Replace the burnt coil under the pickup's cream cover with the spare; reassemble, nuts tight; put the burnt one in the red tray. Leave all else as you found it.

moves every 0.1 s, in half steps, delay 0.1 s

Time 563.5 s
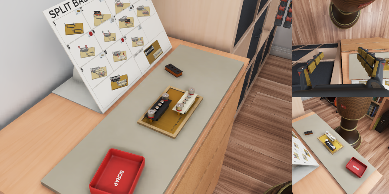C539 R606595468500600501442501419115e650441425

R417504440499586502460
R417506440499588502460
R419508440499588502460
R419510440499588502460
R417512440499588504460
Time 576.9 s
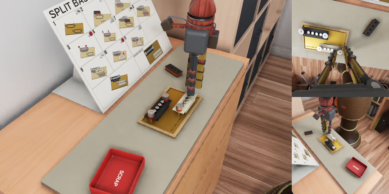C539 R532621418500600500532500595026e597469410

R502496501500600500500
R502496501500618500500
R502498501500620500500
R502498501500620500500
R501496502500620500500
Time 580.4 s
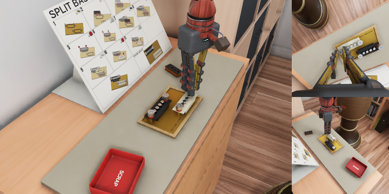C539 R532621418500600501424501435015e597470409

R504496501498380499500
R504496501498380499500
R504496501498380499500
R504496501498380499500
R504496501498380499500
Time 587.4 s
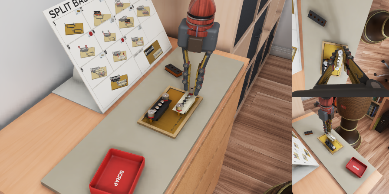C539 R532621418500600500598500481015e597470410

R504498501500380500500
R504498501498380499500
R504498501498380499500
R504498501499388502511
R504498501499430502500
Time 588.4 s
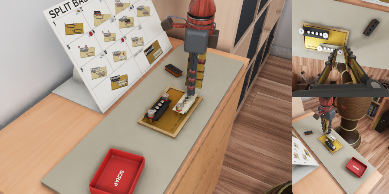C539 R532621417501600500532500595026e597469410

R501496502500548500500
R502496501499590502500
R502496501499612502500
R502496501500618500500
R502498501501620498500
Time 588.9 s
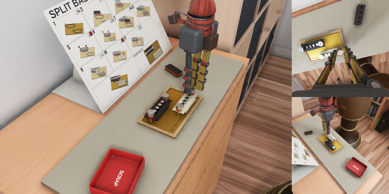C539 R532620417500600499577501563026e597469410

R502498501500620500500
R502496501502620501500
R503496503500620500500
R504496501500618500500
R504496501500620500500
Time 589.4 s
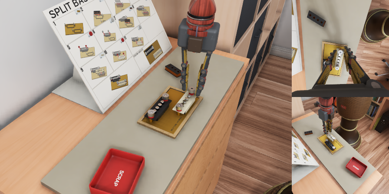C539 R532621417500600500591500458026e597469410

R502496501500620500500
R502498501500620500500
R502498501500620500500
R502496501500620500500
R504496501500620500500
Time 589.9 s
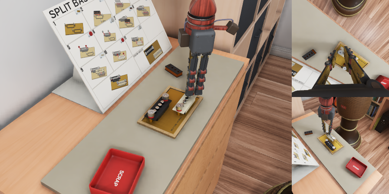C539 R532621417499600500502500400026e597469410

R503496503500620500500
R504498501500620500500
R502496501500620500500
R502496501500620500500
R502496501500620500500
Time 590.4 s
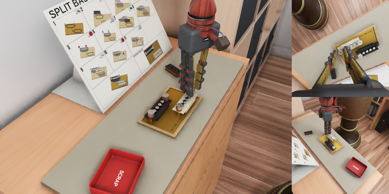C539 R532621417500600500411500455026e597469410

R502498501500620500500
R502496501500618500483
R502496501500616500500
R501496502502606501500
R501496502500566500500
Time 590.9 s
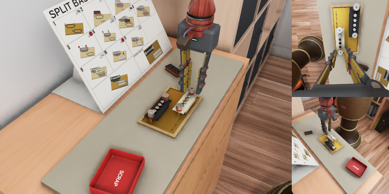C539 R532621417501600500420500560026e597469410

R502496501500516500500
R504496501500458500500
R504496501500412500500
R502496501499388502500
R502496501499380502500
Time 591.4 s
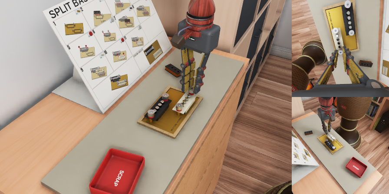C539 R532621418501600500418500557016e597469410

R502496501498380499500
R502496501498380499500
R502496501500380500500
R502496501500380500500
R502496501498380499500
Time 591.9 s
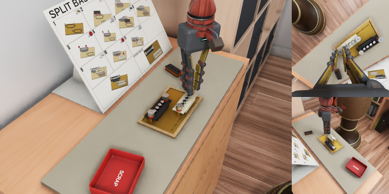C539 R532621418500600501413500451015e597469410

R502496501498380499500
R502496501500380500500
R502496499499380502500
R502496499498380499500
R502496501498380499500
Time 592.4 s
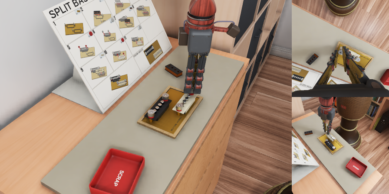C539 R532620418499600501506501400015e597469410

R504496501498380499500
R504496501498380499500
R504496501498380499500
R504496501498380499500
R504496501500380500500
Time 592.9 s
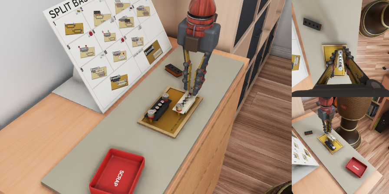C539 R532620418500600500593500462015e597469410

R504496501500380500500
R504494501500380500500
R504492501500380500500
R504490501498382499500
R502490501498394499500
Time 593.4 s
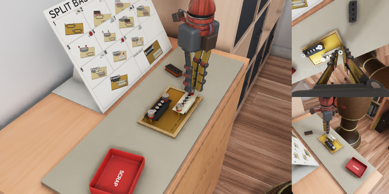C539 R532620417500600500566500575015e598469410

R502492501500434500500
R502494501499476502500
hold
hold
R501490502500500500500
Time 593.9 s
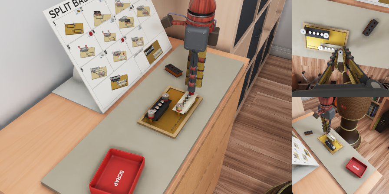C539 R532619417500600500532500595015e598468410

R501482502500504500500
R496476505500526500500
R492478508500552500500
R480484513500578500500
R470494519500596500500
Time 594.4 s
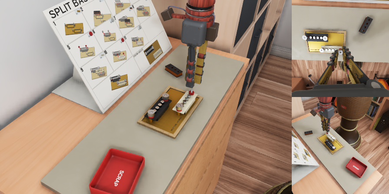C539 R530615419500600499556500583015e598467410

R467498522500604500500
R467498522502604501500
R467496522502604501500
R469496523502604501500
R467496522501604502500
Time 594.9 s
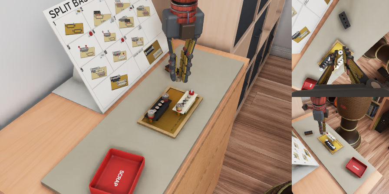C539 R522615424500600500599500511015e594471413

R467496522499604502500
R467496522500606500500
R467496522500606500500
R469496521502604501500
R469498521501602502500
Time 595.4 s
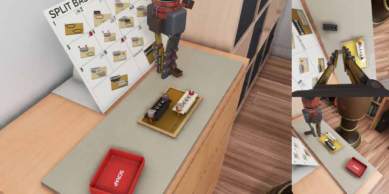C539 R512615430500600500564500423015e590476416

R477502516499588502500
R487508511499568502500
R496522505500538500500
R499532502
R502542501
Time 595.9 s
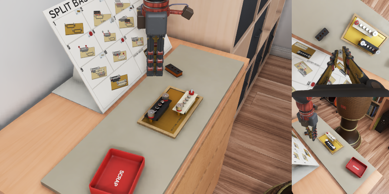C539 R506619433500600500499500400015e585482418

R502544501
R504534501
R502518501
R504506501
hold
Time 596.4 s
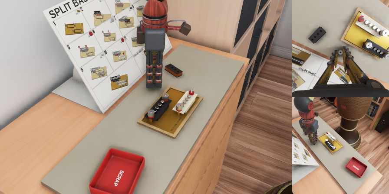C539 R506628433500600500499500400015e582487418

hold
R502498501500502500511
hold
hold
hold
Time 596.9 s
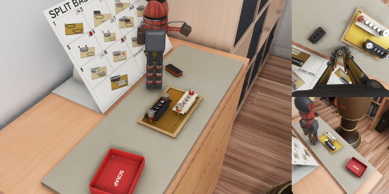C539 R506628433500600500499500400015e582487418

hold
hold
hold
R504496501
hold
hold
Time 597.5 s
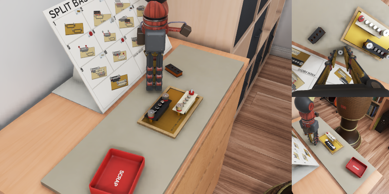C539 R506628433500600500499500400026e582487418

hold
R502490501
R502482501
R502470501
R504460501
R501454502
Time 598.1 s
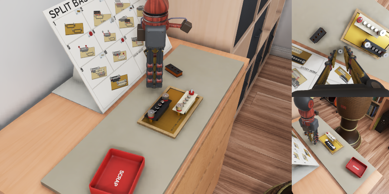C539 R506625433500600500499500400026e583485418

R502454501500504500500
R506464493500526500500
R511474484500552500500
R516486473500578500500
R520494464500596500500
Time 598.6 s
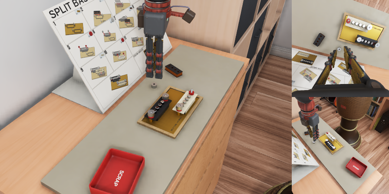C539 R507616431499600501472500404026e587479416

R524498459500602500500
R524500457500604500500
R524500457498604499500
R527500455498604499500
R526500457500604500500
